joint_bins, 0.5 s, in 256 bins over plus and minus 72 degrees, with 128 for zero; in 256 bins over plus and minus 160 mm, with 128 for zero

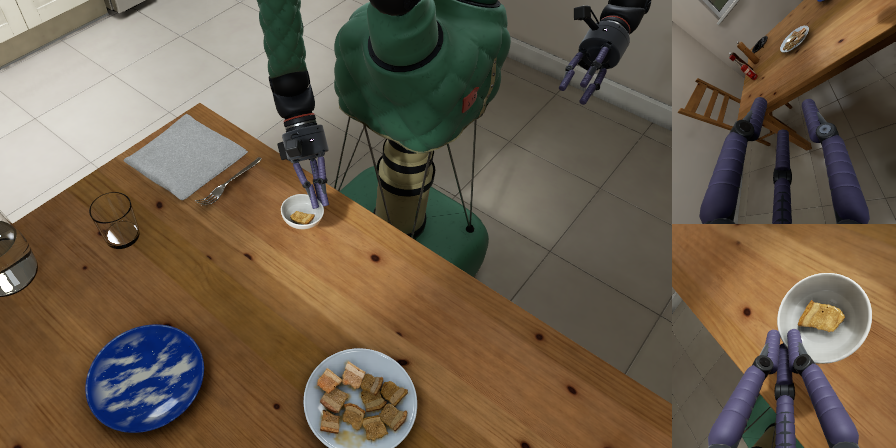R joints 102 2 40 124 111 54 -12, 128 -517 87, 64 -37 -68, -43 -90 8, 10. L joints 1 19 32 115 86 54 4, 406 -66 241, 10 -96 -27, -98 -5 -18, 42. Torso joints 211. Camera 672 -1105 1000, -41 48 -78, 76 65 0

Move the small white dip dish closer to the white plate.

104 142 114 114 80 120 144 17 98 147 128 111 118 110 131 105 128
